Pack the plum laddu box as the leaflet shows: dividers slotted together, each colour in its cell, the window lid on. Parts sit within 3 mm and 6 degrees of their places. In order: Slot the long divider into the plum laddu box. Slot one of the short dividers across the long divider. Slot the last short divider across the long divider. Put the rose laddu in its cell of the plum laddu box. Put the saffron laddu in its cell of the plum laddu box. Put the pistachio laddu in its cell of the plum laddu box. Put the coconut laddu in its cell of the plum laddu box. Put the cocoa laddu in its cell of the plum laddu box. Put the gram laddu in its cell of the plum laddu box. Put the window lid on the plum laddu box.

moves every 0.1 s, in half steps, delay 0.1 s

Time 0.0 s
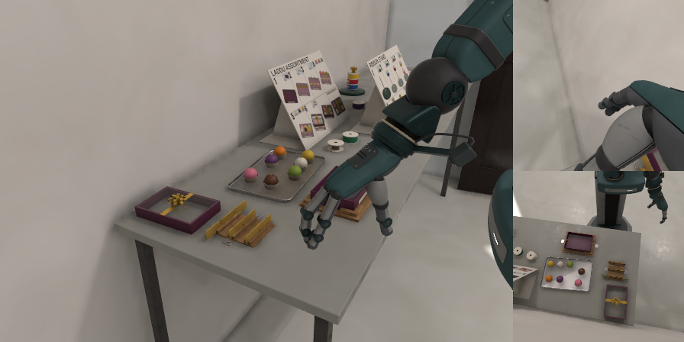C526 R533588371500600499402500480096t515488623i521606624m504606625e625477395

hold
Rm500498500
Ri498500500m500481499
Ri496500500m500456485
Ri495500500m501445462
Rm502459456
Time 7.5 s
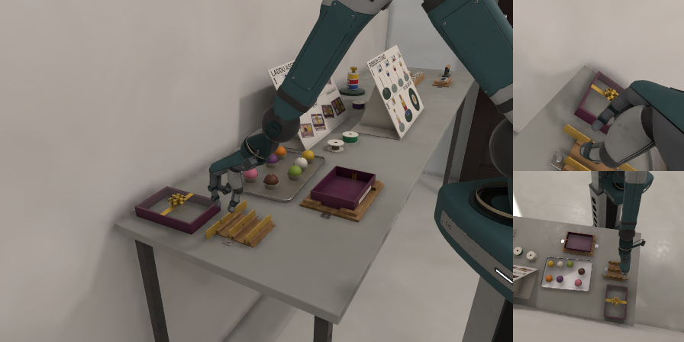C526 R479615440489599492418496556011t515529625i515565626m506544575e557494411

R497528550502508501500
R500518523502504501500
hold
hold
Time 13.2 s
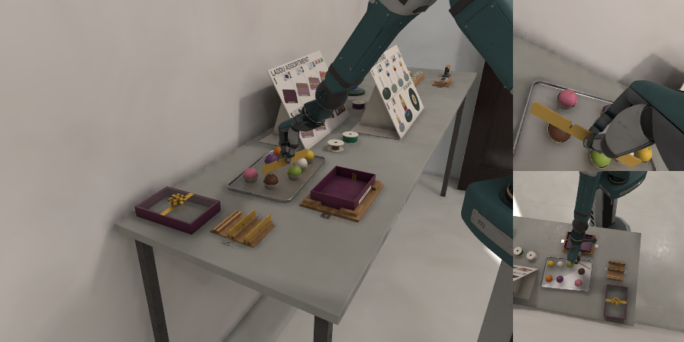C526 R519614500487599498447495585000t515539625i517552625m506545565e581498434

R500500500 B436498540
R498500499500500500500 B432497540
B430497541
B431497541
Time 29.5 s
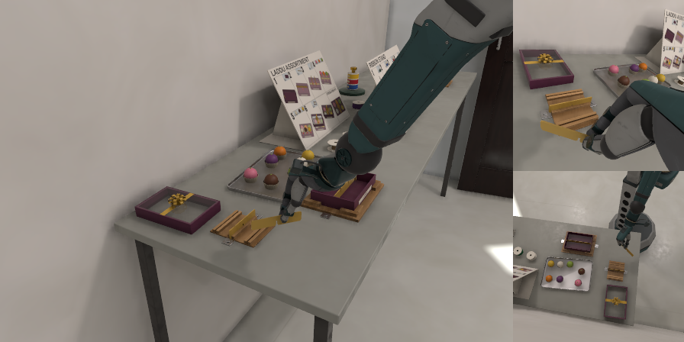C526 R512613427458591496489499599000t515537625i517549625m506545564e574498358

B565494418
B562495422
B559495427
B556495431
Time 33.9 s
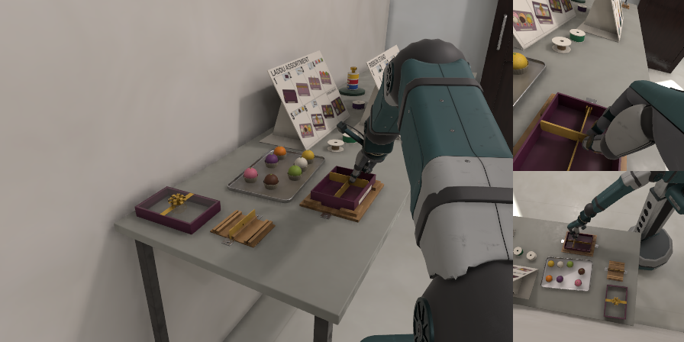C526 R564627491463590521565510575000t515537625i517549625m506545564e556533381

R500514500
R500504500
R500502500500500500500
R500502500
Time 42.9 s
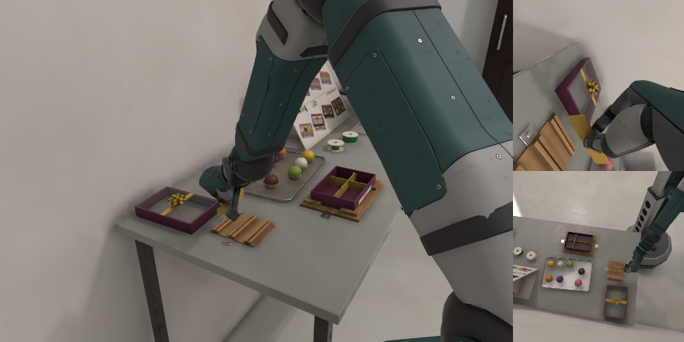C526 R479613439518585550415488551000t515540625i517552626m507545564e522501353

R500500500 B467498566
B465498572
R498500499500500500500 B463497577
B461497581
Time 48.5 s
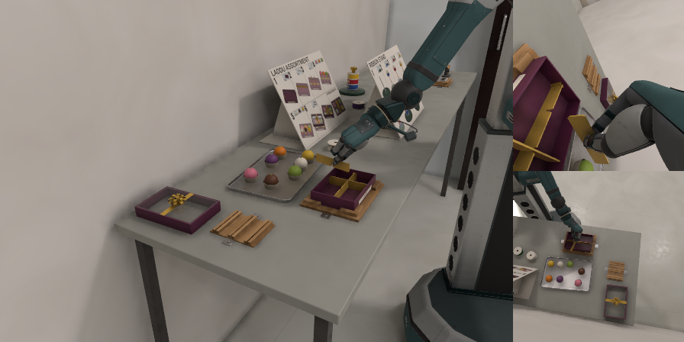C526 R552613492458585532424487436000t515540625i517552626m507545564e647501504

B460499510
B465499509
B470500508
B474500506
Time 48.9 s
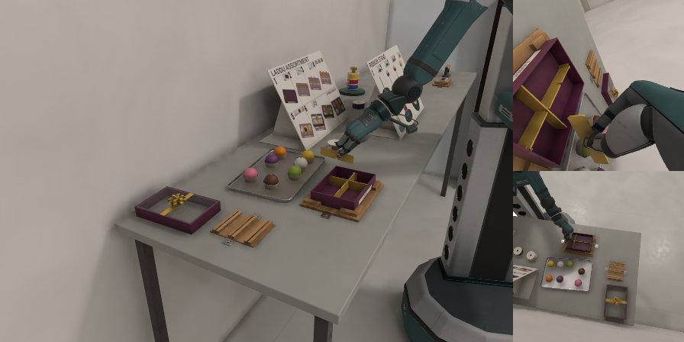C526 R557613503457585531427487433000t515540625i517552626m507545564e652501519

B479500506
B484500506
B489500504
B494500503
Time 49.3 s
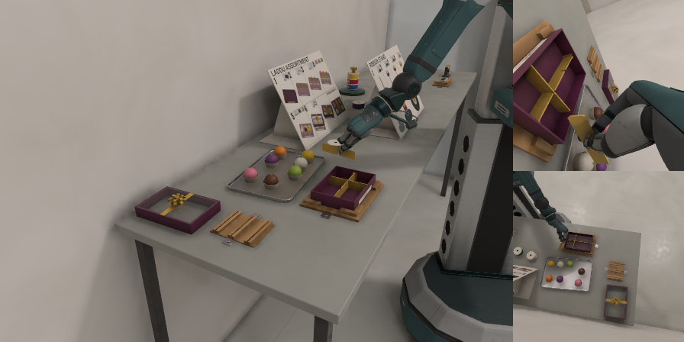C526 R559613510457585530428487432000t515540625i517552626m507545564e654501527

hold
R500500500
hold
hold
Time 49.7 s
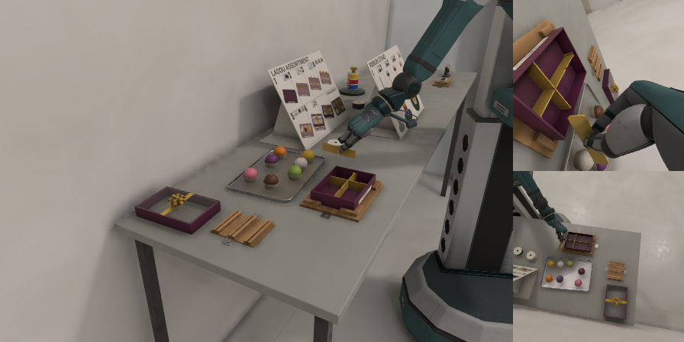C526 R559613511457585530428488432000t515540625i517552626m507545564e654501529

R498500482500496500500 B500500500
R497500461500492500500
R495500437500488500500
R492500419500486500500
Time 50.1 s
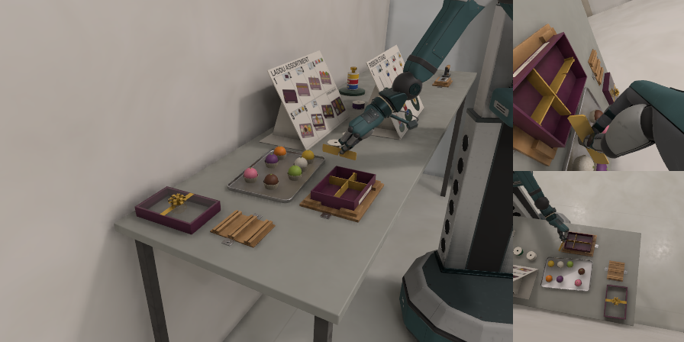C526 R559613507456585529430488430000t515540625i517552626m507545564e654501527

R492502408500484500500
R493504404500484500500
R495516411500484500500
R495526424500488500500
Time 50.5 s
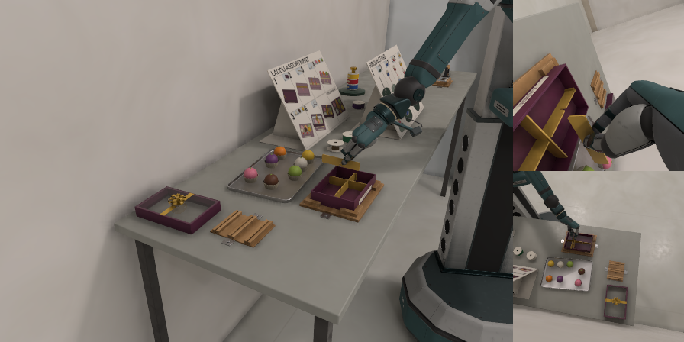C526 R557614489453585525437488423000t515540625i517552626m507545564e653505520

R498534453500492500500
R499532478
R501520492499498502500
hold
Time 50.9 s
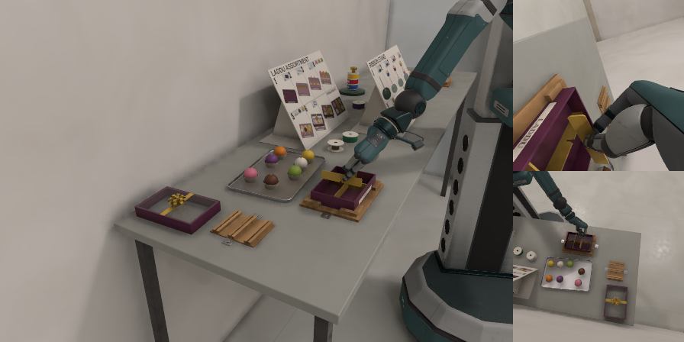C526 R556620479452585523442489419000t515540625i517552626m507545564e649511515

hold
hold
R502512501
R500524500497500501500
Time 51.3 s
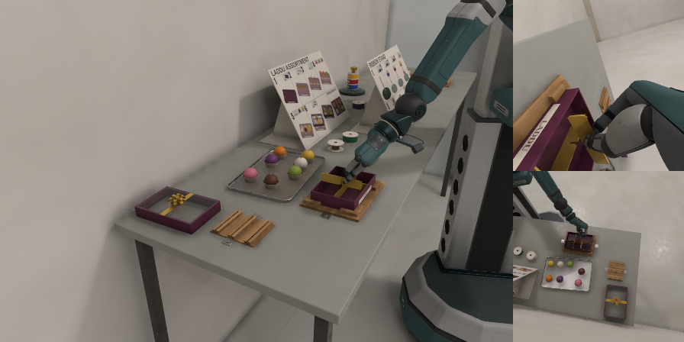C526 R556621478451584522442488419000t515540625i517552626m507545564e649511515

R500530500
R500528500
R502528501500500500500
R500524500
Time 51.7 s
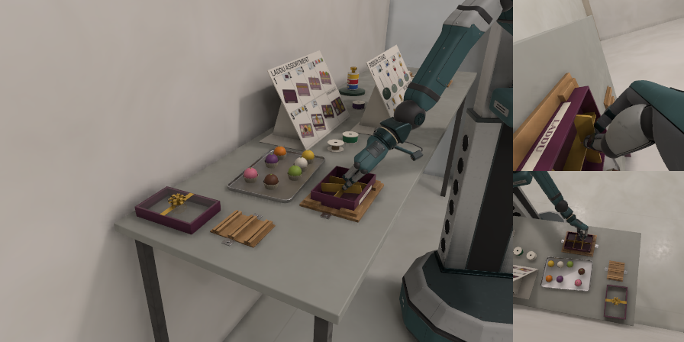C526 R556625478451584522442487419000t515540625i517552626m507545564e647515514

R500514500
hold
hold
hold
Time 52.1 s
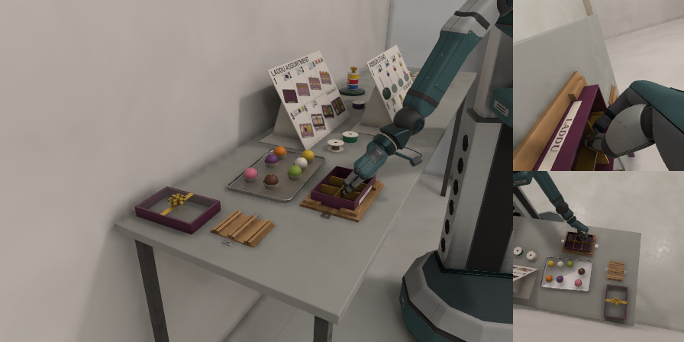C526 R556629478451584522442487419000t515540625i517552626m507545564e645517513

Rt501504499i501496499
Rt501500500i500500501
Rt500498500i500502500
Rt500496500i499504500
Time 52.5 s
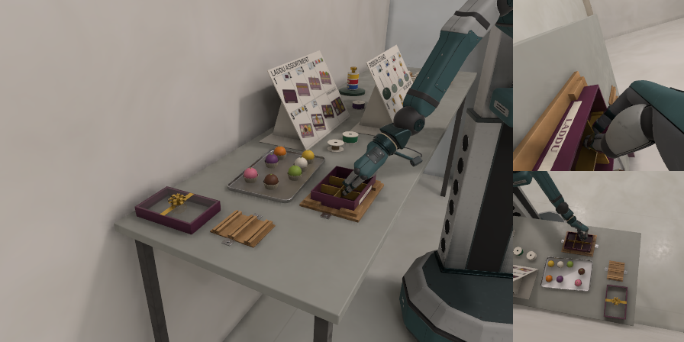C526 R556629478451584522442487419000t515539625i517553626m507545564e645517513

Rt500492500i498513501m500499503
Rt501492499i498517500m500499506
Rt500496500i498514500m500499507
Ri499505499m500500503
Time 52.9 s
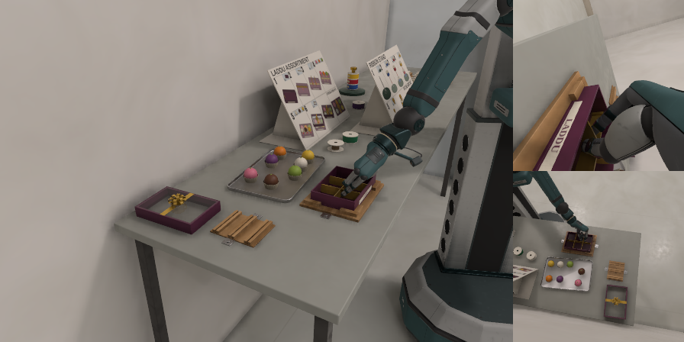C526 R556629478451584522442487419005t515532625i515561628m507544567e645517513

Rt500501500i501497499m500500502
Ri501495499m500500502
R500492500
R500480500m499500502
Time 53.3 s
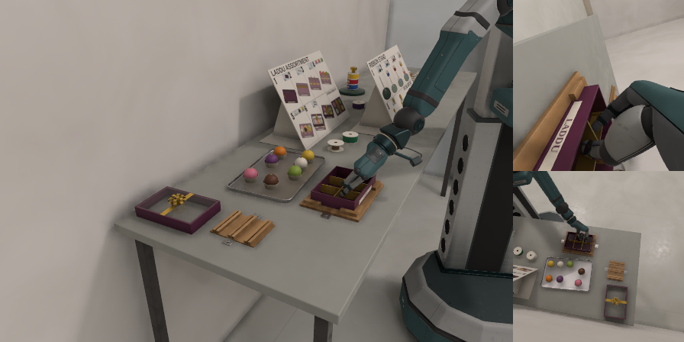C526 R556629478451584522442487419007t515532624i515563626m507543571e645517513

R500472500499502497500t500488500i500512500m499500502
R500472500494506492500t500486500i500514500
R497472501489512488500t500488500m500500501
R496470501487518483500i499505500
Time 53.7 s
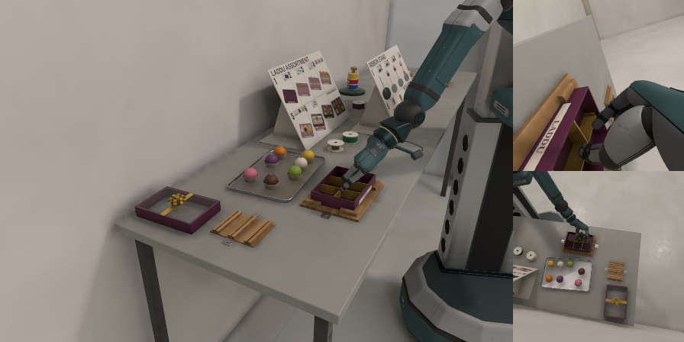C526 R556625478453586521440487421019t515523624i516571626m506543574e647514514

R496466501484520480500
R497468501484522480500
R497472501487518483500
R497480501492514487500
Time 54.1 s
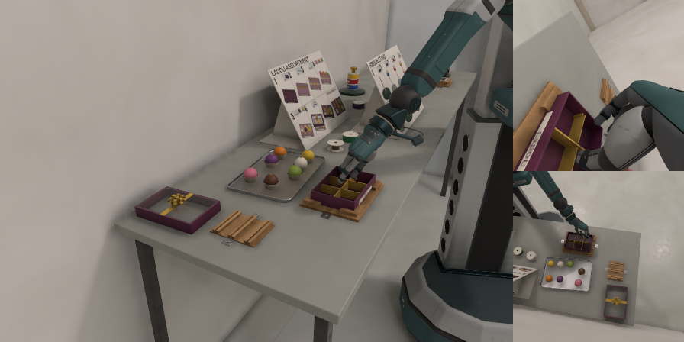C526 R556618478468593517428488431027t515518624i515576626m506543574e649510516

R497488501494508492500
hold
hold
hold
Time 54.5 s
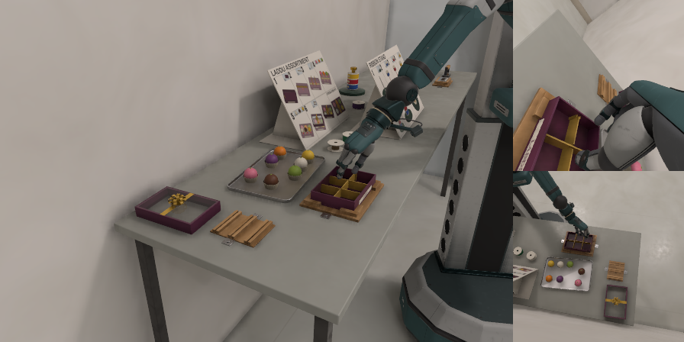C526 R556616478475596515423490437027t515518624i515576626m506543574e650509516

B502500497
B506500489
B513500476
R500500500 B520499463
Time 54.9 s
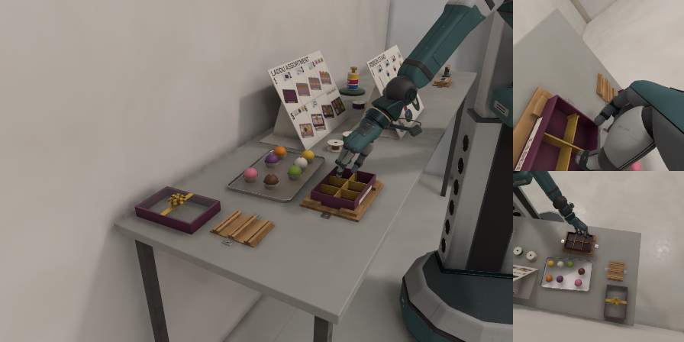C526 R555615480475596515422490438027t515518624i515576626m506543574e649509516

B526499451
R497500501 B531498442
B536498434
B540497428
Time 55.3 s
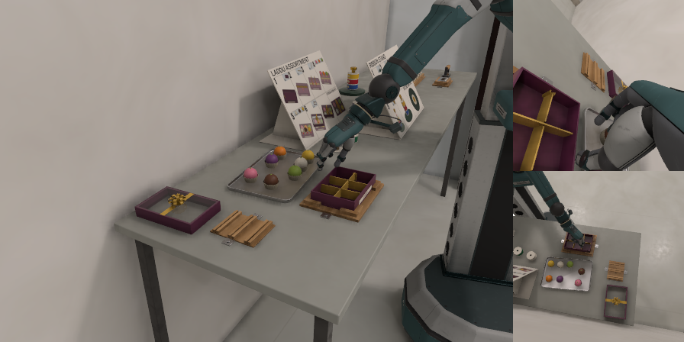C526 R544615492478596518415490449027t515518624i515576626m506543574e642509516

R500502500500500500500 B541497424
B542497421
B542497423
B541497425
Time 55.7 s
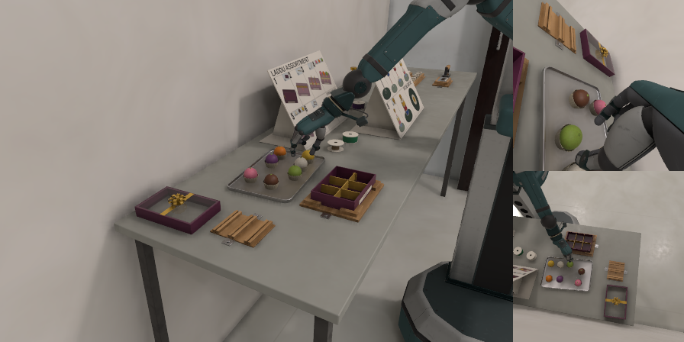C526 R529616515482596523405490469027t515518624i515576626m506543574e631509516

B538497430
B535498436
B530498446
B524499455
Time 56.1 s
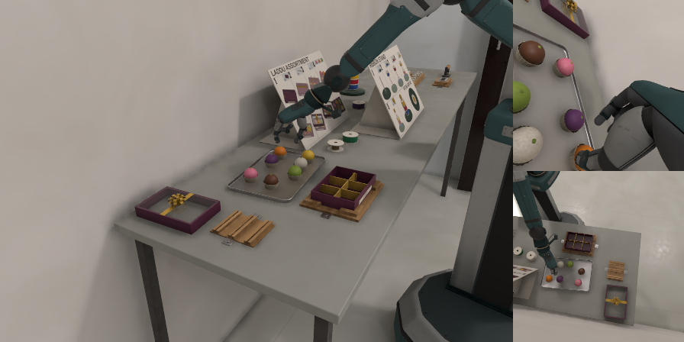C526 R520616539487596526401490490027t515518624i515576626m506543574e620509519

R500500500 B518499467
B511499480
R501498498 B504499491
R501498496
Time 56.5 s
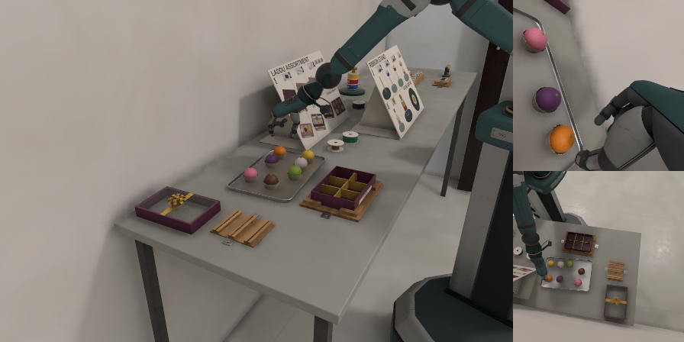C526 R517616551490596527401490500027t515518624i515576626m506543574e614509521

hold
hold
R497500497 B500500500
R491500484496500499500
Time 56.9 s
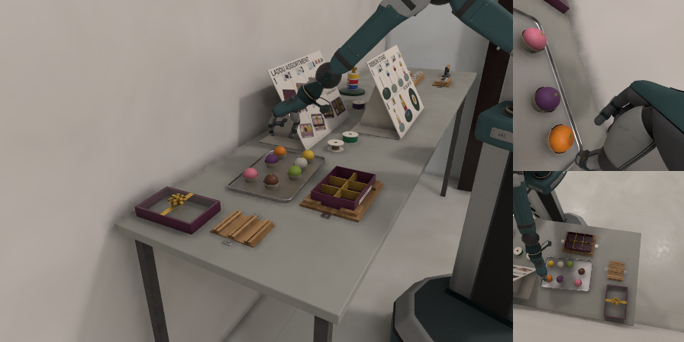C526 R517616551490596527401490500027t515518624i515576626m506543574e614509521

R478500465492500497500
R463500443491498497500
R452500426487498495500
R446498418485500495500
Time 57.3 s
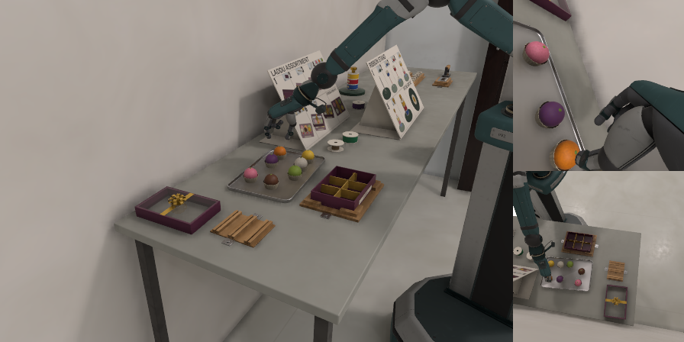C526 R514616546491597524400491500027t515518624i515576626m506543574e612511518

R446500413485500495500
R444500413485500495500
R444502413486502493500
R449512416487502493500
